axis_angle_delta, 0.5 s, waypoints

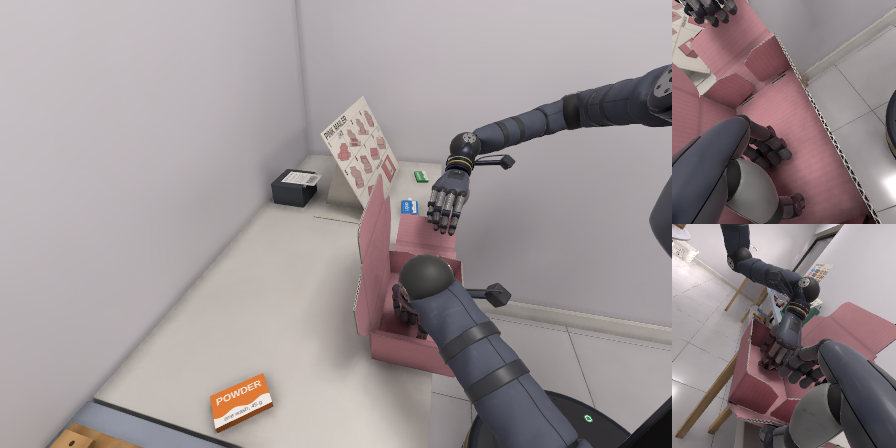R 408 -191 108, 7 46 -88, 16 87 47, 58, tips 15 10 124, 21 83 125, 4 83 125, -12 84 122, -28 86 109. L 452 42 21, -1 12 -99, -10 99 12, 41, tips 15 -19 124, 21 -73 126, 4 -76 126, -12 -76 121, -28 -77 109. Base. Camera 474 461 543, 25 -79 -56, -96 -28 -4

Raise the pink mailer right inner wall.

right position: 0.4 9.1 3.2; rotation: -0.99 0.15 0.01 3.2; gripper: 5.5; thumb: 0.0 0.2 0.1; index: 0.0 0.0 -0.1; middle: 0.0 0.0 0.0; ring: 0.0 0.0 0.0; little: 0.0 -0.1 0.0
left position: 0.1 0.2 -1.0; rotation: 0.97 0.22 0.13 1.2; gripper: 4.9; thumb: 0.0 0.0 0.0; index: -0.1 -1.5 0.0; middle: 0.0 -0.4 0.1; ring: 0.0 0.0 0.0; little: 0.0 0.1 0.0
base: 0.0 0.0 0.0
